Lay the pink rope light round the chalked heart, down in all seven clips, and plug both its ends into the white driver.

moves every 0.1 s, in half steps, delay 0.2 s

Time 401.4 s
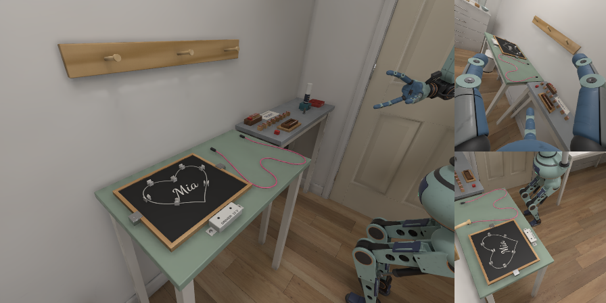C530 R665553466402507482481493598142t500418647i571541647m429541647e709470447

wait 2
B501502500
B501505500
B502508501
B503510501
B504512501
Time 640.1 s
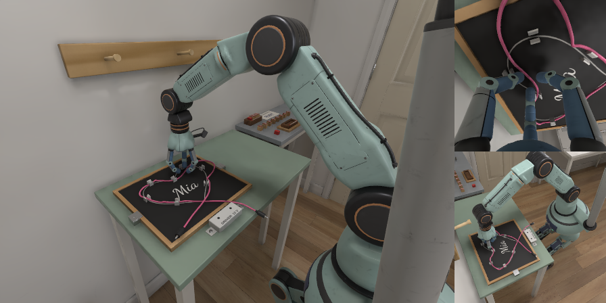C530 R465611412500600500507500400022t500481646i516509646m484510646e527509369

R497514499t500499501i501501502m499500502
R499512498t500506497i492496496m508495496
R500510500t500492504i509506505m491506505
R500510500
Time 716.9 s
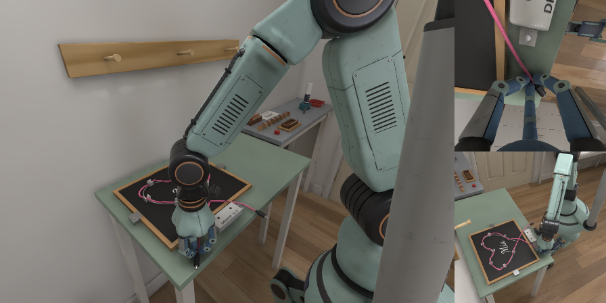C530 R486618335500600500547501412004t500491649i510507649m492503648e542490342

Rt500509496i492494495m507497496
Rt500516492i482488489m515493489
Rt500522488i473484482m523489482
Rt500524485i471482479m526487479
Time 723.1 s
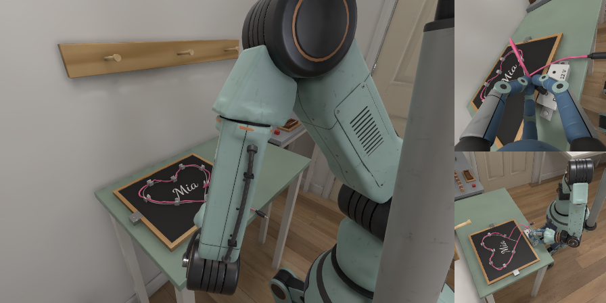C530 R497604359498537593541585467000t500494648i508507648m494502648e522502323

R505504492i478486485m521489485
R505504492t500522487i475484481m525488481
R503504491t500525484i472482477m528486477
R503504491t500527482i469480473m531484473
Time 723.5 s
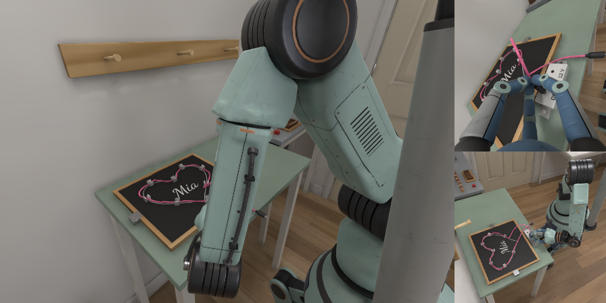C530 R498604358498536593541585468000t500494648i508506648m493502648e522502322

R503506493t500530479i466479469m534483468
R502510499t500532476i463477465m537481464
R501514502t500533474i462477462m538480461
R499518503t500531477i464478466m536482465
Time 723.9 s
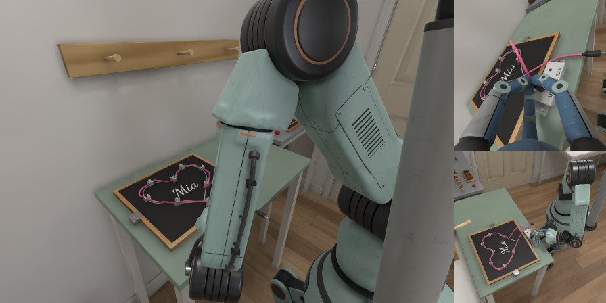C530 R499605357498536593540586468000t500494648i508506648m493501647e521503321

R498520501t500528481i468480472m532484472
R498520501t500525484i472483477m528487477
R501518502t500521488i476486483m524489483
R499520503t500520489i479488485m521492485
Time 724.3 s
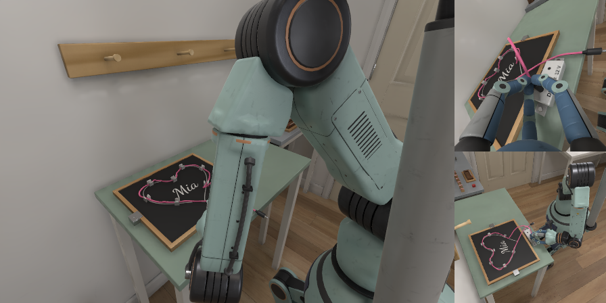C530 R499607357498536593540586468000t500493648i508505648m493500647e519504321

R499524503i477488484m522492484
R498524504t500523487i476489484m523493484
R498498501500500500500t500524486i474490483m524493484
R498496504497500499500t500526485i473491482m525493483
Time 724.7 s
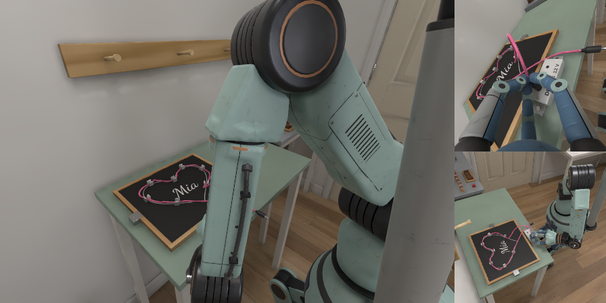C530 R499609357498535594540586469003t500490649i510500647m493496646e518506320

Ri473490482
Rt500523487i475490484m523492484
Rt500524486i474490483m524492483
Rt500525485i473489482m525491482
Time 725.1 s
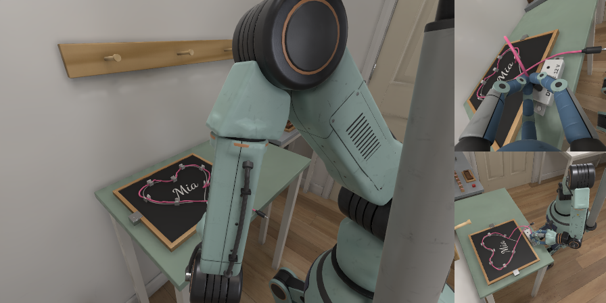C530 R499608357498536593540586468001t500491649i510501647m493498646e519505320

R499504503i472489481m526491481
R499498503t500526484i471488480m527490480
R499494503t500527483i471488479m528489479
Rt500527483i470487478m529489478
R499498503t500528482i469486476m529488476
Rm530487476
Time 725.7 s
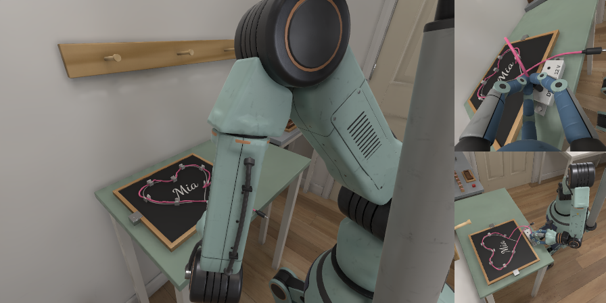C530 R499607357498536593541585468000t500492648i509502647m494499647e520504321

hold
Rt500526483i470486477m529487477
Rt500517488i478491485m520492485
R501500504t500499495i496501495m502503495
Rt500486498i508508499m488510499
Rt500485499i510510501m486512501
R500498500t500483501i509511502m485513503
Rt500493501i506505501
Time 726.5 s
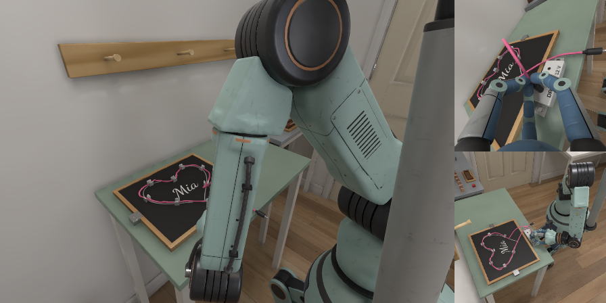C530 R499607358498536593541585468009t500487645i513505645m490504644e520504321

Rt500499500i502501500m498502500
Rm501499500
Ri499499500m502498500
Rt500501500
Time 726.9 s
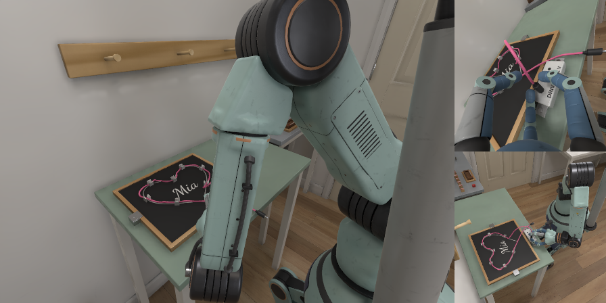C530 R499607358498536593541585468031t500477646i520512646m479512646e520504321

hold
R499498498
R501492490
R501486480
R501478466
R500472457
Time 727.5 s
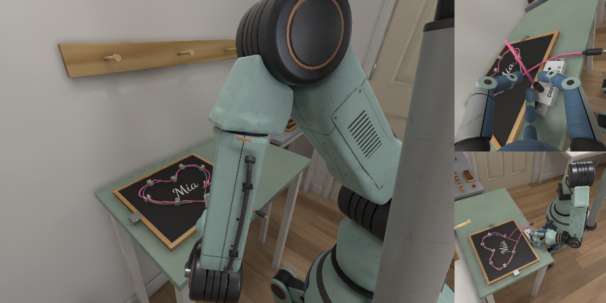C530 R499606356498536593541585468029t500478646i519511646m480511647e521503320

R499466465
R500464481500500500500
R500476493
hold
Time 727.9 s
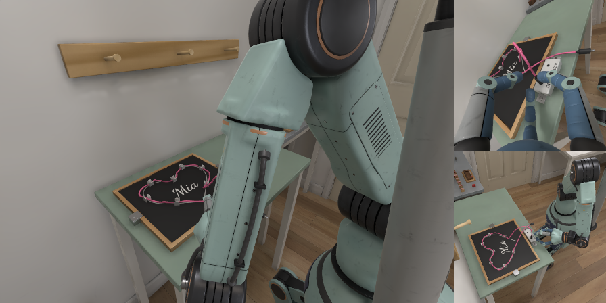C530 R499599349498537593541585468029t500478646i519511646m480511647e527499319

R500500500
hold
B499500500
B490500500
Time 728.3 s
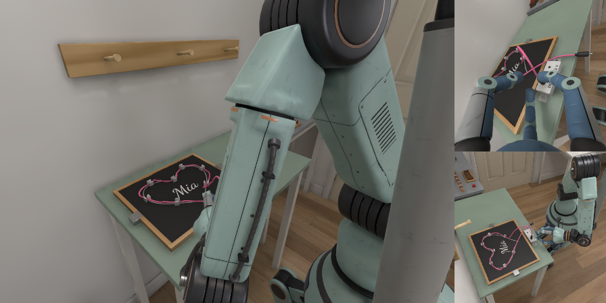C530 R499597348498537593541585467029t500478646i519511646m480511647e527498319

B476500500
B465500500
B464500500
B474500500
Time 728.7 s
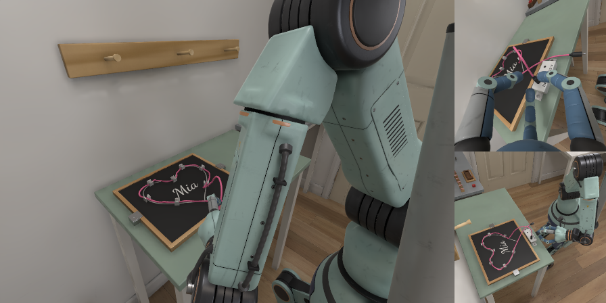C530 R507597341498537593541585468029t500478646i519511646m480511647e534498313

hold
hold
hold
hold
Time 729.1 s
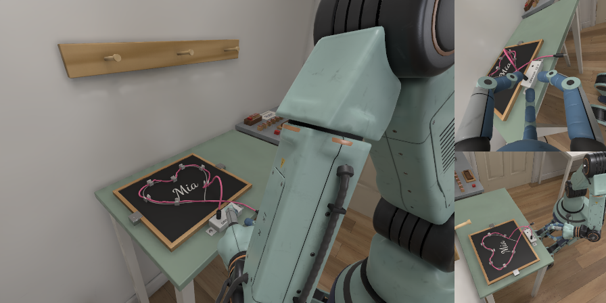C530 R510597338498537593541585467029t500478646i519511646m480511647e539498309

hold
hold
hold
R503502508489522527500
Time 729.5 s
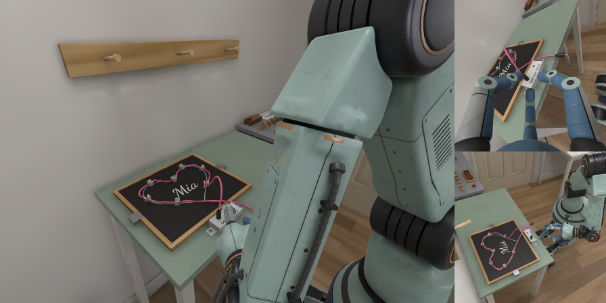C530 R510597338498537593541585467029t500478646i519511646m480511647e539498309

R504502514477544553500
R505500516480546554500
R503500508489528531500
hold
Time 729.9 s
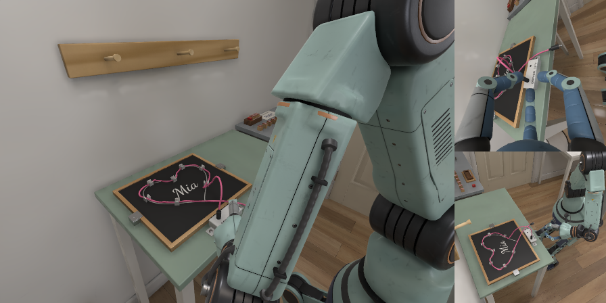C530 R511598341507548588506587452029t500478646i519511646m480511647e542496314

R500500500
hold
hold
R515500526496528519500
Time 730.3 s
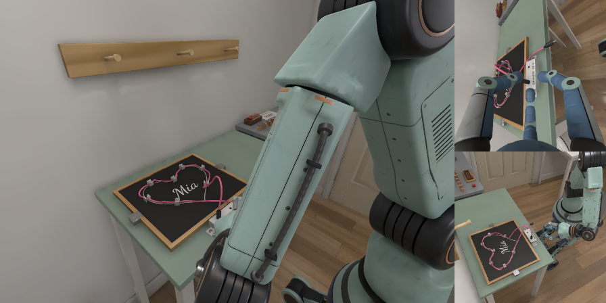C530 R512598341509550586500587450029t500478646i519511646m480511647e543495315

R528500551493556540500
R529500552491566551500
R520500537493562552500
R513500527494564554500
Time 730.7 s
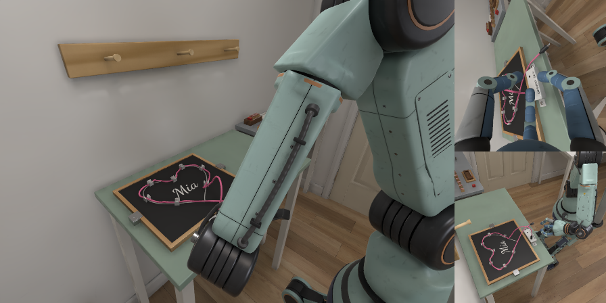C530 R516598348523558579463580452029t500478646i519511646m480511647e547493322

R511502524496564553500
R510502520498566552500
R508502516499566550500
R506502517499568550500
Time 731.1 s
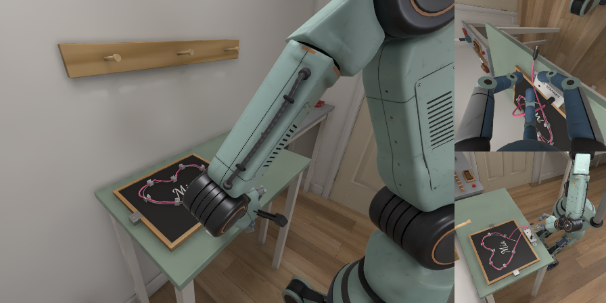C530 R520599354532573561415550486029t500478646i519511646m480511647e553490329

R506504517499568546500
R507504514502570544500
R506504513504572543500
R506504513503572541500
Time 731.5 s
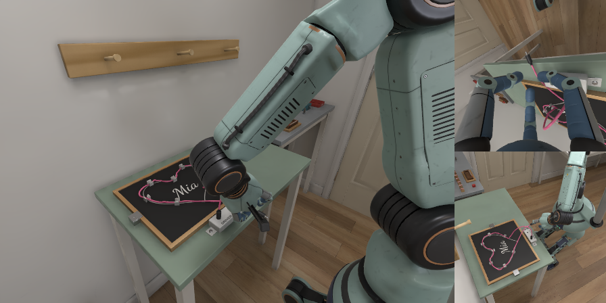C530 R521600356533583546406522527029t500478646i519511646m480511647e560487332

R508504512502574539500
R508504512502574537500
R506504513503576534500
R506504513505576533500
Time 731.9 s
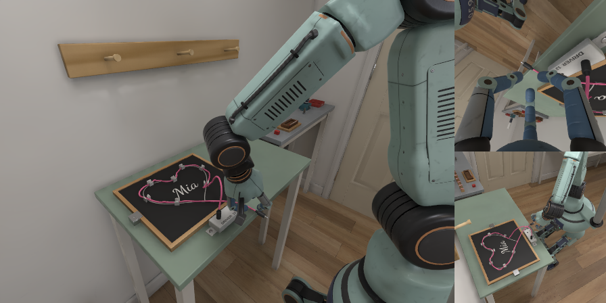C530 R522601359528591530433496574029t500478646i519511646m480511647e567486334

R505504511504578531500
R507504510502578529500
R508506512503578527500
R508506512503578527500
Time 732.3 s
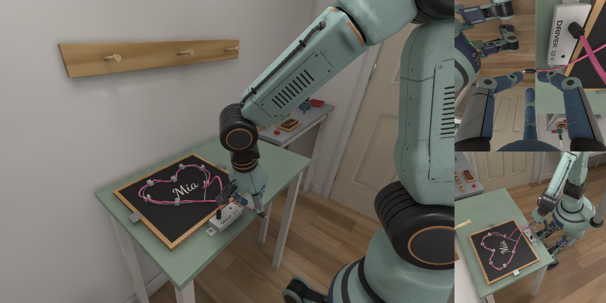C530 R523602361518597517495484599029t500478646i519511646m480511647e572484334

R507504510502578525500
R507504510501578523500
R505506511501580523500
R507506510500580522500
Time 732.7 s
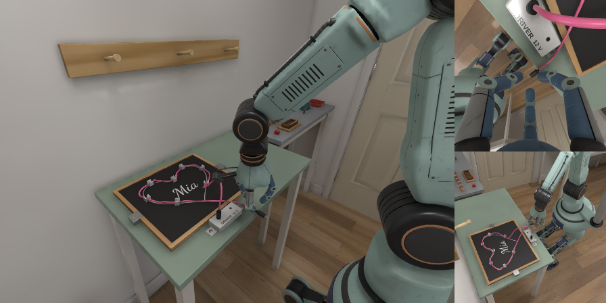C530 R524604363507599510554488583029t500478646i519511646m480511647e577483333

R507506510499580520500
R508508512498582518500
R509514513496580517500
R509530518495572510500
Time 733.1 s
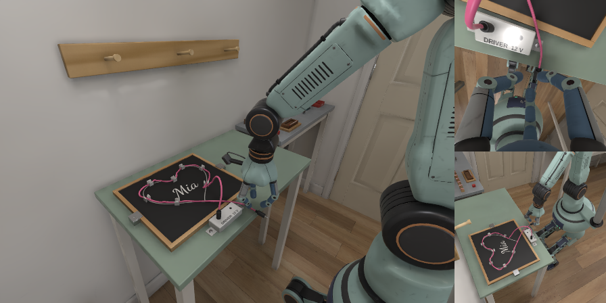C530 R525605365498600507590499544029t500478646i519511646m480511647e580482331

R510542522492560503500
R506530517494536499500
hold
R502500499
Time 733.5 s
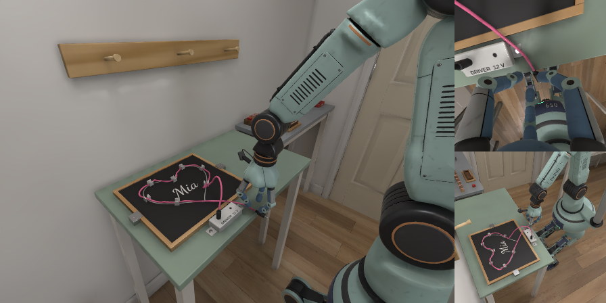C530 R527612369496600503600504501029t500478646i519511646m480511647e574484335

R500500500500500500500
hold
R500500500
R500502500m501500500
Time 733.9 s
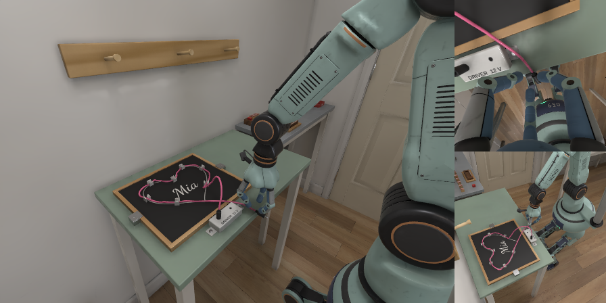C530 R527612369496600503600504501029t500478646i519511646m480511647e574484335

R496510505497504495500t500504499i494496498m506497498
R493520512493508490500t500499500i499500500m501500500
R495524510t500506498i492496497m507495497
R499522506t500499501i502501501m498501501
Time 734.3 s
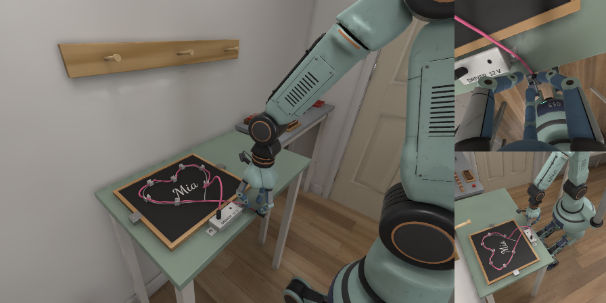C530 R526614370500600501600500498023t500479646i517510646m483510646e570485338

R500512500500500500500
hold
hold
hold
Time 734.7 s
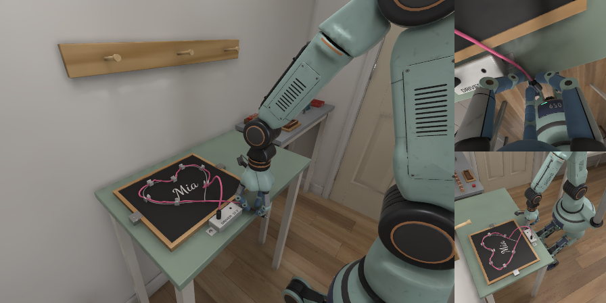C530 R526617371500600500600500497026t500479647i518510646m482510646e568486340

R500502500
R500508500
R500512500
R500512500
R500500500
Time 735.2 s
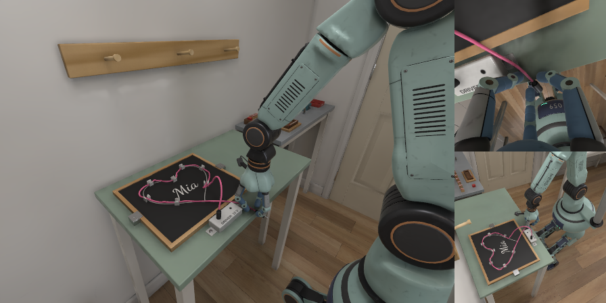C530 R526618371500600500600500497026t500479646i518511646m482511647e567487340

hold
hold
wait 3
R503500501507500510500t500504500i497498500m503498500
R503500501510500520500t500505500i496498500m504498500
